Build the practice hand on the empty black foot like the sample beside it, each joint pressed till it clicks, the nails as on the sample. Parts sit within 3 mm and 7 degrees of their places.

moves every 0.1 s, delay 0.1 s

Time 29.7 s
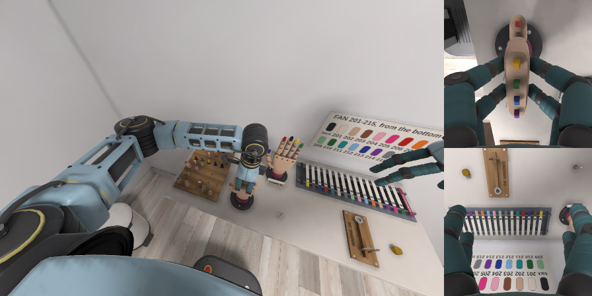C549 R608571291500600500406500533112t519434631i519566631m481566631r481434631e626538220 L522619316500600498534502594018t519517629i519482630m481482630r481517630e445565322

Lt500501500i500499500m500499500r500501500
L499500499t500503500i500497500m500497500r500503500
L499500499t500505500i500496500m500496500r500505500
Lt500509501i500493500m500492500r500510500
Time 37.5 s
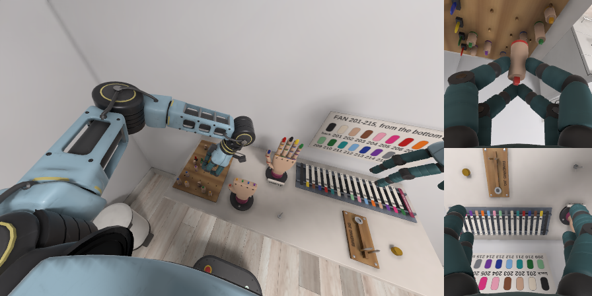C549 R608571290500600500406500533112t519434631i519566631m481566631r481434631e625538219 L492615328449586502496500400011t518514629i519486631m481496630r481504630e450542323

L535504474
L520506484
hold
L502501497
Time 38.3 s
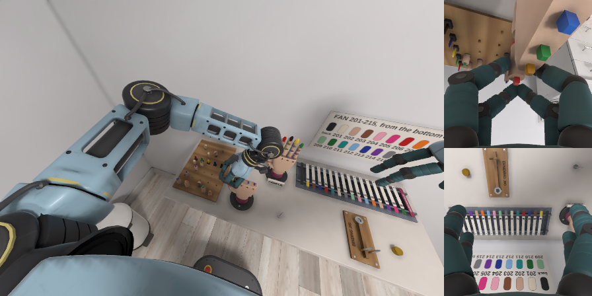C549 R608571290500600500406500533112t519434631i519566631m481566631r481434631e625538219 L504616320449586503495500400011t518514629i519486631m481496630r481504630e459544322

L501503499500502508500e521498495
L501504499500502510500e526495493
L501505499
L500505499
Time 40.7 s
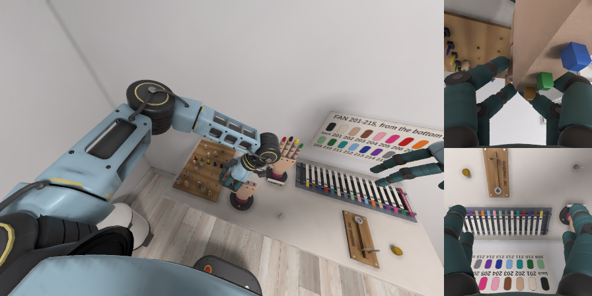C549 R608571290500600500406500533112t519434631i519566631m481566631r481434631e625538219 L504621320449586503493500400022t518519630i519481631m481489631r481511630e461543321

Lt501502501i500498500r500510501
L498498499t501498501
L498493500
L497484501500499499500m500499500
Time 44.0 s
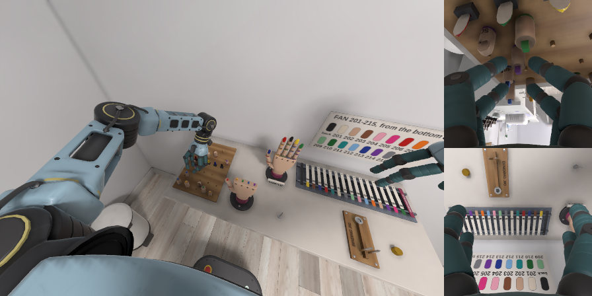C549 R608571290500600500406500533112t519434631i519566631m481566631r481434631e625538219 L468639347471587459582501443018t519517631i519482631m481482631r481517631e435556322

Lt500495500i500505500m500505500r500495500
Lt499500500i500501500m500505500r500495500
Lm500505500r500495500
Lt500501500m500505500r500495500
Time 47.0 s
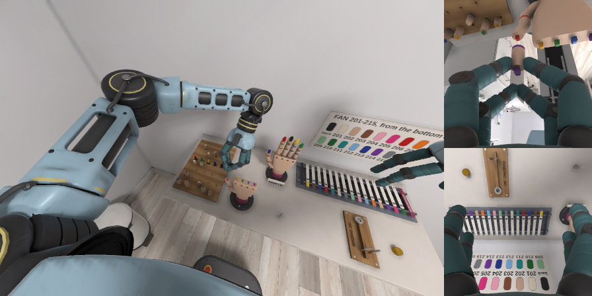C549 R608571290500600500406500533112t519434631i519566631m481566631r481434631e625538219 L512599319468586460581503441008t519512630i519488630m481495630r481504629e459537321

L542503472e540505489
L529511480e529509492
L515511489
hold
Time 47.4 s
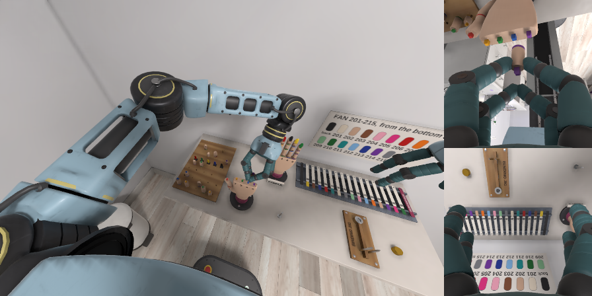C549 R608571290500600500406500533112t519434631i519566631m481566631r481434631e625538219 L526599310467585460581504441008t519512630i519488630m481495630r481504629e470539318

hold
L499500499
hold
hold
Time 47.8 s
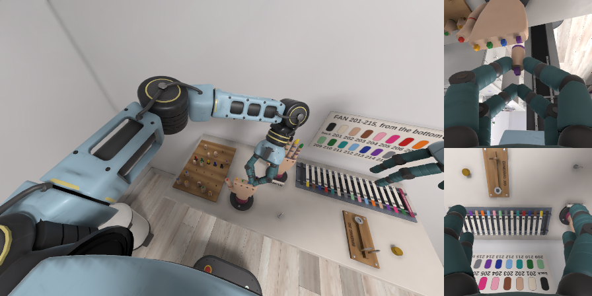C549 R608571290500600500406500533112t519434631i519566631m481566631r481434631e625538219 L527601310467586460581503441008t519512630i519488630m481495630r481504629e471540318

L497503498504500496500
L496505497508501493500
L496506496508501494500
L497506497
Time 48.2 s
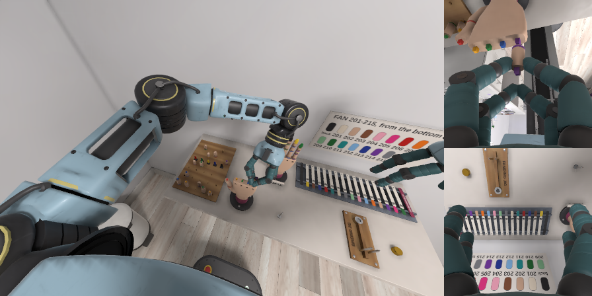C549 R608571290500600500406500533112t519434631i519566631m481566631r481434631e625538219 L527602309472590466580503441008t519512630i519488630m481495630r481504629e467538319

L498506499
L499507500
L499508500
L498509499
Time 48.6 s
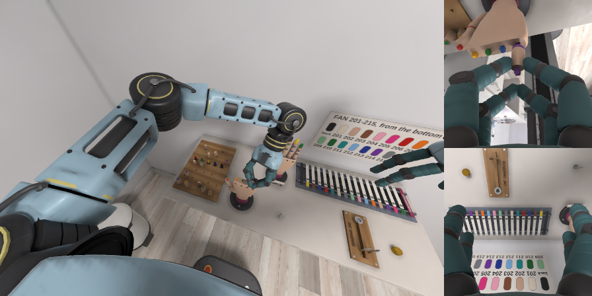C549 R608571290500600500406500533112t519434631i519566631m481566631r481434631e625538219 L527604309472590467580503441008t519512630i519488630m481495630r481504629e467539319

L498510499
L498510499
L498509499
hold
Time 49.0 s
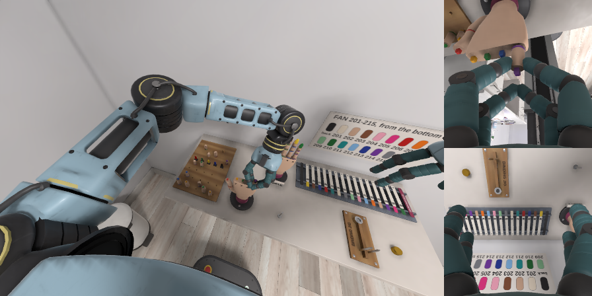C549 R608572290500600500406500533112t519434631i519566631m481566631r481434631e625538219 L527606310473591468580503441008t518511629i519487630m481495630r481504629e467540319

hold
hold
L498504499497500502500
L499501500494500504500
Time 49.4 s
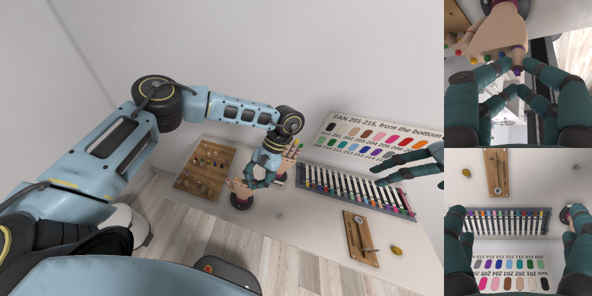C549 R608572290500600500406500533112t519434631i519566631m481566631r481434631e625538219 L527606310472590467580503441008t518511629i519487630m481495630r481504629e468540319

L500499501492500505500
L500498501493500505500t500473483i500541469m500537468r500464468
L500498500495500503500t500490496i500516493m500515492r500485492
Lt500501500i500499500m500499500r500501500
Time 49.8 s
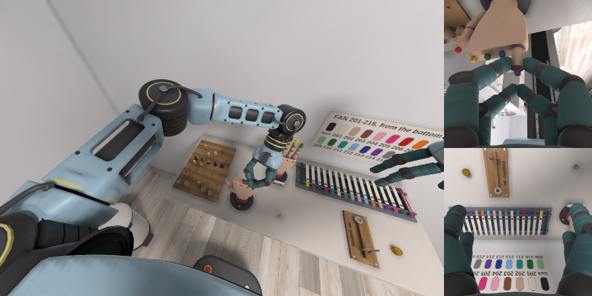C549 R608571290500600500406500533112t519434631i519566631m481566631r481434631e625538219 L527605310468586461580503441009t518512629i519487631m481495630r481504630e471542318

L499499499t500503500i500497500m500497500r500503500
Lt500505500i500496500m500495500r500505500
Lt500507500i500495499m500490500r500511500
Lt500505501i500495500m500490501
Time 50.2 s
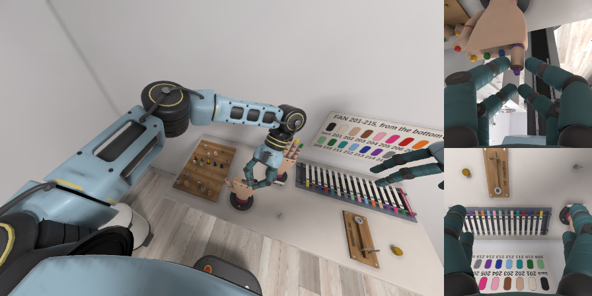C549 R608571290500600500406500533112t519434631i519566631m481566631r481434631e625538219 L527605310467586460580503441021t518519630i519481631m481487630r481512630e471542318

Lt500501501i500499500r500508501
L498498500r500505501
L498488500t500499501m500498500
L496475500
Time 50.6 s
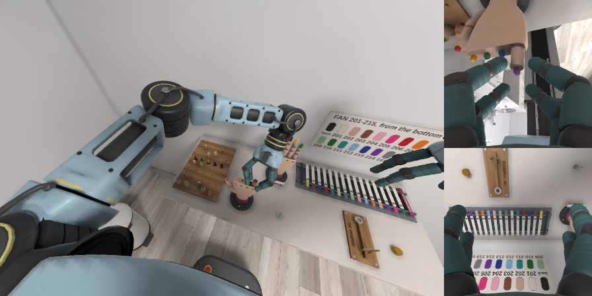C549 R608571290500600500406500533112t519434631i519566631m481566631r481434631e625538219 L527604310467586460580503441021t518519631i519481631m481482631r481518631e471542318

L487460502
L474453506t500502500i500499500m500498500r500502500
L457462511500499500500
L443479515499497500500r500501500e447484508
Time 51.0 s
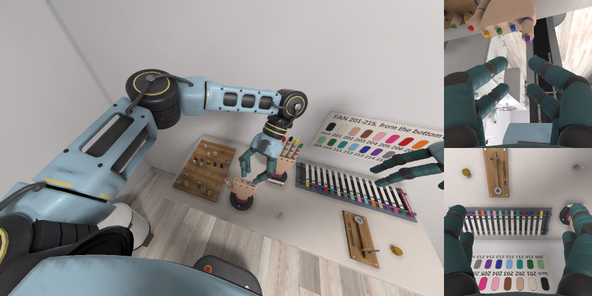C549 R608571290500600500406500533112t519434631i519566631m481566631r481434631e625538219 L520591312468586460581503441023t518520631i519481631m481480631r481520631e463535320

L435498517499489501500e436494507
L432512518498479501500e430503504
L433522518497469501500e427512500
L435527518496463501500e425516493
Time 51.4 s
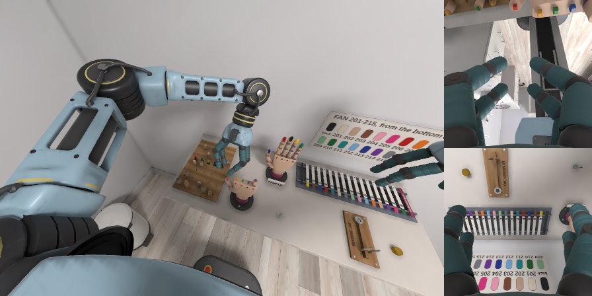C549 R608571290500600500406500533112t519434631i519566631m481566631r481434631e625538219 L497594318479585452593502462024t518521631i519480631m481480631r481520631e440534321

L439530517495459501500e426519486
L443531515495457500500e431519480
L446532515495457499500
L447534515495457499500
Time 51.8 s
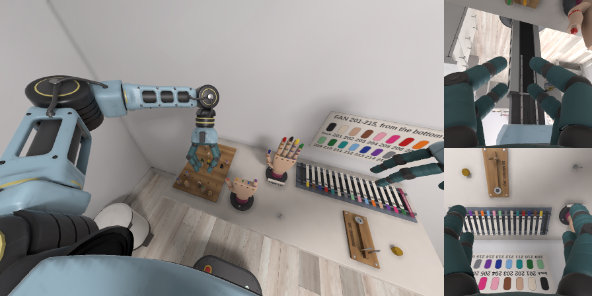C549 R608571290500600500406500533112t519434631i519566631m481566631r481434631e625538219 L481603323502582443600500505024t518521631i519480631m481480631r481520631e416541315

L447536515495457498500
L447538515496458498500
L447540515496461498500
L449539514497465498500
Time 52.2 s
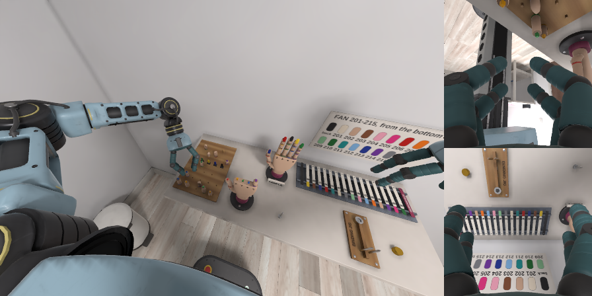C549 R608571290500600500406500533112t519434631i519566631m481566631r481434631e626538219 L463617329535578448583500556024t518521631i519480631m481480631r481520631e399548304

L457536511498473499500
L467531508499480499500
L481520504
L491510502500495500500
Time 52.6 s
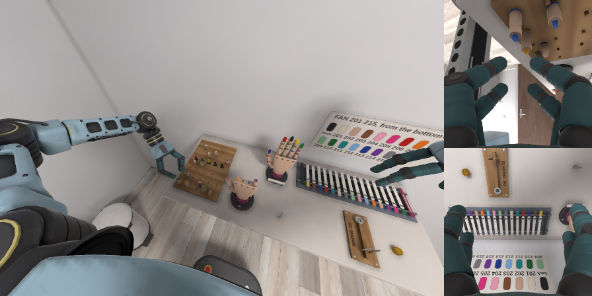C549 R608571290500600500406500533112t519434631i519566631m481566631r481434631e626538219 L453626332547576456569500572024t518521631i519480631m481480631r481520631e393551297

hold
hold
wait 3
L501499499
hold
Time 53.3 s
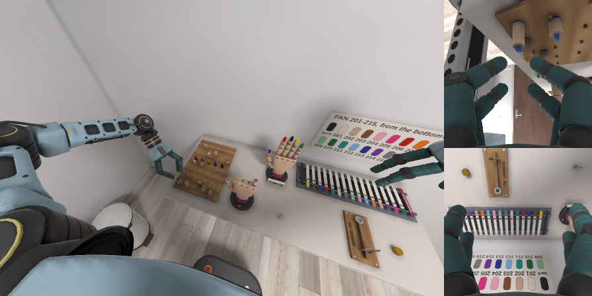C549 R608571290500600500406500533112t519434631i519566631m481566631r481434631e626538219 L452627333547577456569500573024t518521631i519480631m481480631r481520631e392551297

hold
hold
L502506497
L504513495
L506519493
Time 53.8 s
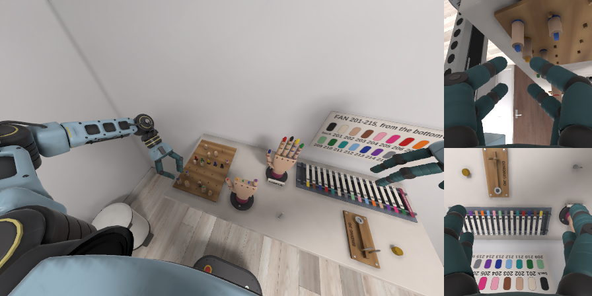C549 R608571290500600500406500533112t519434631i519566631m481566631r481434631e626538219 L453628332547577456569500573024t518521631i519480631m481480631r481520631e393552297

L506520493
L505518494
L504514495e505500506
L502508497
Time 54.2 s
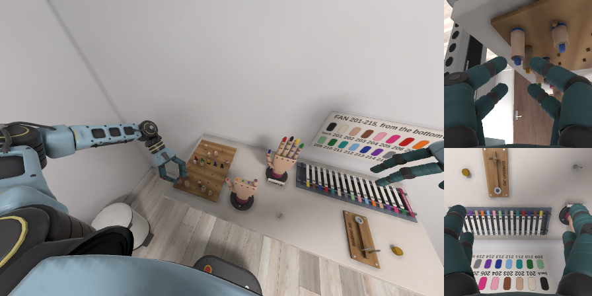C549 R608571290500600500406500533112t519434631i519566631m481566631r481434631e626538219 L455635330547576456569500573024t518521631i519480631m481480631r481520631e394553299

L501503498
hold
Lt500494500i500504500m500505500r500495500
hold
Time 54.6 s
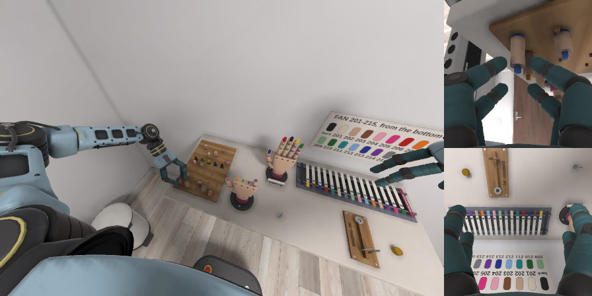C549 R608571290500600500406500533112t519434631i519566631m481566631r481434631e626538219 L455636330547577456569500573022t518519631i519481631m481480631r481519631e395553299

Lt500494500i500504500m500505500r500495500
Lt500494500i500504500m500505500r500495500
Lt500496500i500502500m500505500r500495500
Lt500500499i500499500m500505500r500495500
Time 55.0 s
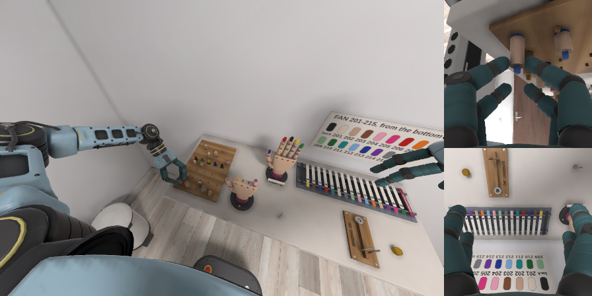C549 R608571290500600500406500533112t519434631i519566631m481566631r481434631e626538219 L455636330547577456569500573014t518514632i519483631m481486631r481514631e394553299

Lm500505500r500495500
Lm500505500r500495500
Lm500505500r500495500
Li500501500r500497500
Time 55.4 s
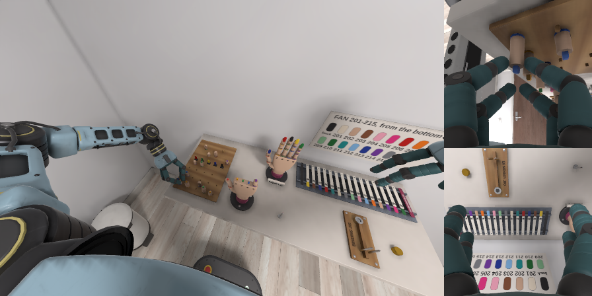C549 R608571290500600500406500533112t519434631i519566631m481566631r481434631e626538219 L455636330547577456569500573016t518514631i519482631m481492631r481508631e395553299

Lt500489496i500518493m500516492r500484492
Lt500478489i500534482m500531479r500470479
Lt500471482i500542470m500539466r500461466
Lt500472483i500540471r500463467
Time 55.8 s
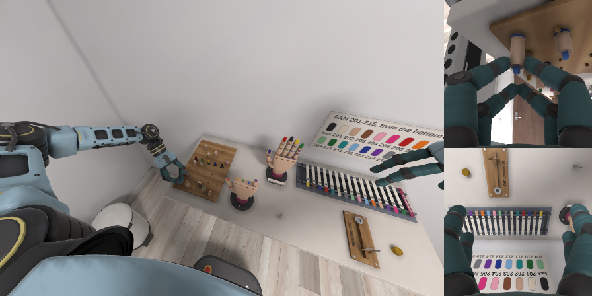C549 R608571290500600500406500533112t519434631i519566631m481566631r481434631e626538219 L455636330547577456569500573010t518512630i519486630m481495630r481505630e394553299

Li500540471m500537468r500463468
hold
hold
L500490499t500468478i500546460m500543456r500458457
L502478499t500467476i500548457m500544453r500457454
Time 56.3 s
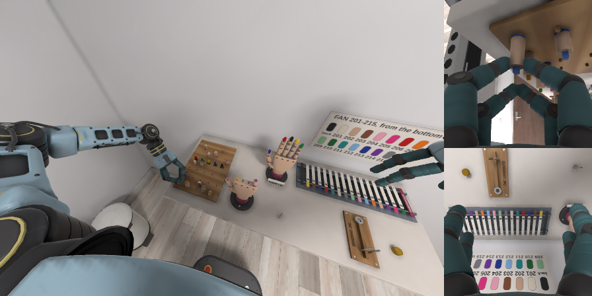C549 R608571290500600500406500533112t519434631i519566631m481566631r481434631e626538219 L455634330547577456569500573009t518511629i519486630m481495630r481504630e394553299

L510461497500499500500i500548456
L520450494r500457453
L533445491499498501500
L543447488
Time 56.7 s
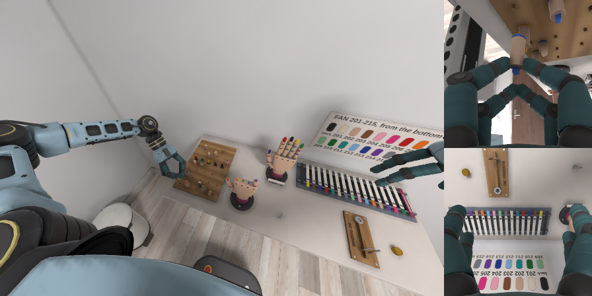C549 R608571290500600500406500533112t519434631i519566631m481566631r481434631e626538219 L462619328547577457567500574009t518511629i519486630m481495630r481504630e392550296

L552453487498498501500
L557459485
L560464484498498500500e519486521
L562468483499498500500e525485525
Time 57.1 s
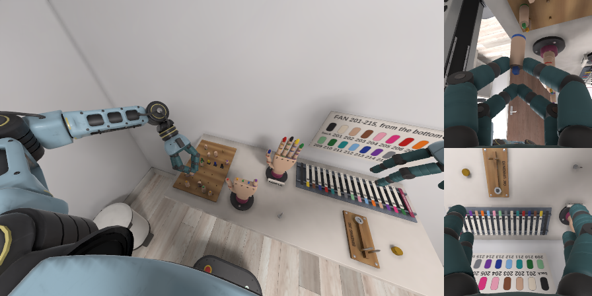C549 R608571290500600500406500533112t519434631i519566631m481566631r481434631e626538219 L479607325547577456566502575009t518511629i519486630m481495630r481504630e396547301

L563471483499498500500e531485528
L565474483499498500500e536485529
L566478483499497500500e541485529
L567482482499497500500e546485528
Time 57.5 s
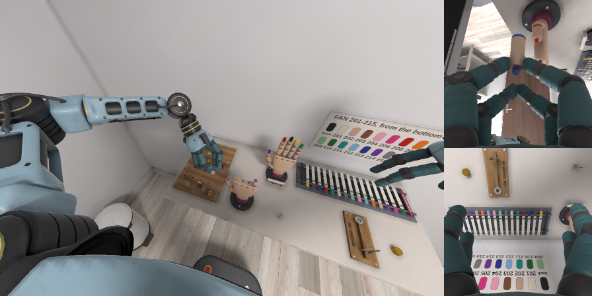C549 R608571290500600500406500533112t519434631i519566631m481566631r481434631e626538219 L500598319547577457564504576009t518511629i519486630m481495630r481504630e407541310

L567487482499498500500
L564492483499498500500
L552502486
L538510489
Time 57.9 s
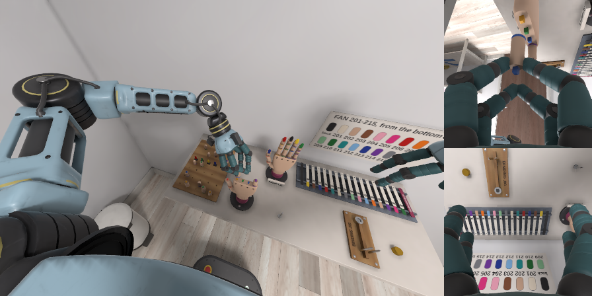C549 R608571290500600500406500533112t519434631i519566631m481566631r481434631e625538219 L521594314546577457563506577009t518511629i519486630m481495630r481504630e423537318

L521511494
hold
L501503499
hold
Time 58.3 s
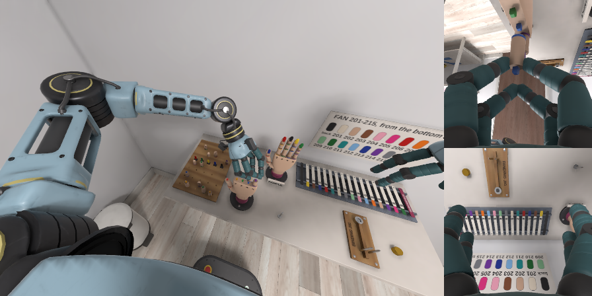C549 R608571290500600500406500533112t519434631i519566631m481566631r481434631e625538219 L527597312547577457563505578009t518511629i519486630m481495630r481504630e427538320

hold
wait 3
L498500500
hold
Lt501467478i500548455
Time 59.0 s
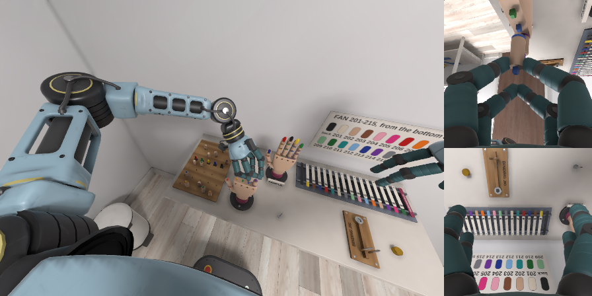C549 R608571290500600500406500533112t519434631i519566631m481566631r481434631e625538219 L527598313547577457562505578009t518511629i519486630m481495630r481504630e427538320

hold
hold
L499502499499500500500
L499504499
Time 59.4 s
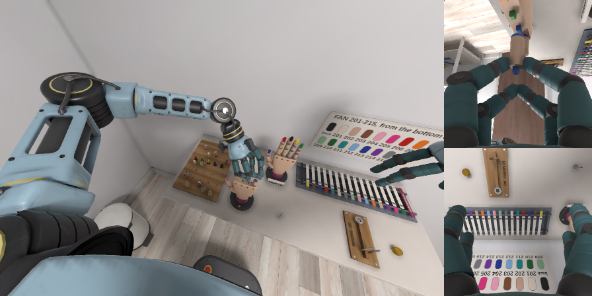C549 R608571290500600500406500533112t519434631i519566631m481566631r481434631e625538219 L526598313547577457562505578009t519511629i519486630m481495630r481504630e427539320

L499505499498501501500
L499505500
L499506500
L499507499
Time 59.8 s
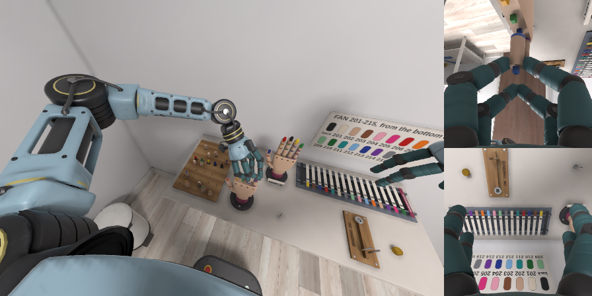C549 R608571290500600500406500533112t519434631i519566631m481566631r481434631e625538219 L526600313546576455563507577009t519511629i519486630m481495630r481504630e428540320

L499508499
L499509499
L499510499
L500512499
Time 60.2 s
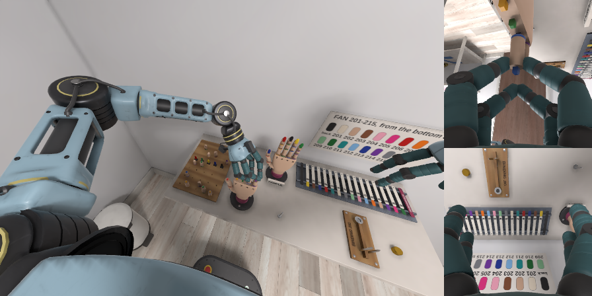C549 R608571290500600500406500533112t519434631i519566631m481566631r481434631e625538219 L527601313547576455563507577009t519511629i519486630m481495630r481504630e429541321

L499511498500500500500
Lt500467476i500548456
hold
L499506499
